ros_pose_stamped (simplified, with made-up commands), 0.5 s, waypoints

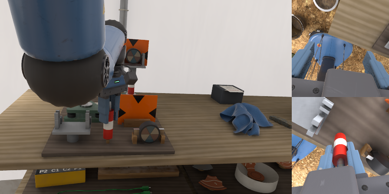R 463 -384 94, 0 0 -100, 50 -86 0, 26. L 530 -46 225, 0 0 -100, 0 -100 0, 94. Base. Camera -124 -232 348, 87 -39 -30, -38 -92 8
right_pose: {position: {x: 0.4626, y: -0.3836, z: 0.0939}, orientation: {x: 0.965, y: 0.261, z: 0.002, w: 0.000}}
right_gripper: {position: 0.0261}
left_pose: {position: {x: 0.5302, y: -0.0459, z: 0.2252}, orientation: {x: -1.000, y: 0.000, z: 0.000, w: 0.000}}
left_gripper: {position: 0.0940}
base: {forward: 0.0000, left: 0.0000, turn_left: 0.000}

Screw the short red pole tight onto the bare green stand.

right_pose: {position: {x: 0.5993, y: -0.3621, z: 0.1470}, orientation: {x: 0.862, y: 0.507, z: 0.001, w: 0.005}}
right_gripper: {position: 0.0162}
left_pose: {position: {x: 0.5300, y: -0.0458, z: 0.2253}, orientation: {x: -1.000, y: 0.000, z: 0.000, w: 0.000}}
base: {forward: 0.0002, left: 0.0000, turn_left: 0.000}
